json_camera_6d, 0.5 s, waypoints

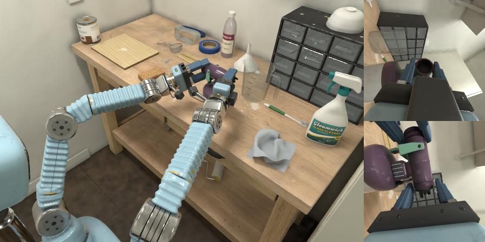R 169 -141 953, 43 -63 65, -1 -72 -69, 56. L 90 -193 1011, 92 -38 -1, -23 -54 -81, 46. Camera 731, 0 -73 -68
{"right": {"position": [0.169, -0.141, 0.953], "rotation": [-0.905, -0.285, 0.316, -0.013, -0.723, -0.690], "gripper": 0.056}, "left": {"position": [0.090, -0.193, 1.011], "rotation": [-0.303, -0.748, 0.590, -0.231, -0.543, -0.807], "gripper": 0.046}}

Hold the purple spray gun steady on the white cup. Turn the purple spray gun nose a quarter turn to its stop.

{"right": {"position": [0.168, -0.140, 0.953], "rotation": [-0.892, -0.378, 0.248, 0.220, -0.842, -0.493], "gripper": 0.051}, "left": {"position": [0.090, -0.193, 1.012], "rotation": [-0.302, -0.749, 0.590, -0.228, -0.544, -0.807], "gripper": 0.040}}
